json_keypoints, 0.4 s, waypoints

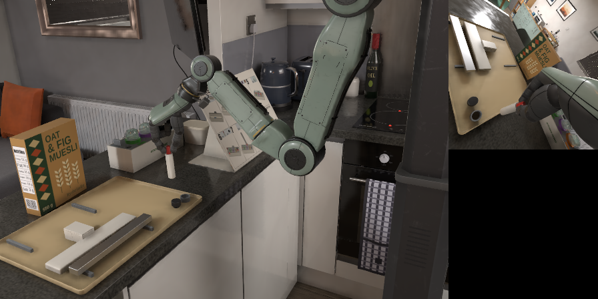R 576 53 154, 10 -14 -98, 83 56 0, 0, tips 19 43 149, 22 70 150, 8 53 77, -13 50 69. Base. Camera -173 976 603, 48 -80 -37, -86 -50 -4
{"arm": {"points": [564.7, 70.6, 271.9, 568.2, 47.8, 153.7, 584.8, 59.0, 153.8], "thumb": [19.2, 42.8, 148.8], "index": [22.3, 69.9, 150.4], "middle": [8.2, 53.1, 77.1], "ring": [-13.3, 50.0, 68.8]}, "base": [0.0, 0.0, 0.000]}

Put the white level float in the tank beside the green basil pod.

{"arm": {"points": [651.6, 39.1, 308.4, 653.5, 15.7, 190.3, 670.8, 25.6, 190.3], "thumb": [22.2, 58.8, 143.8], "index": [23.9, 55.2, 145.3], "middle": [8.2, 53.5, 76.6], "ring": [-13.3, 52.2, 67.4]}, "base": [0.1, 0.0, 0.000]}
